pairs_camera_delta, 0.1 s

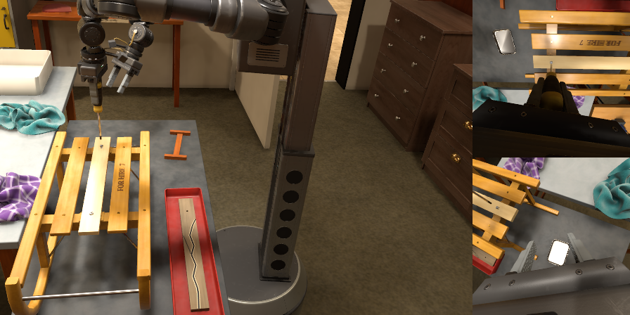R -442 -258 1667, -47 88 7, -71 -43 56, 62. L -431 -185 1413, -8 84 53, -5 53 -85, 29. Base. Camera 1744, 8 -84 -54

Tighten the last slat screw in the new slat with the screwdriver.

R: position x=+0 y=+0 z=+0 | L: position x=+0 y=+11 z=+7 rotation rx=+0.2 ry=-1.7 rz=-0.9 grip=-29 | base forward=+0 left=+0 turn_left=+0.0
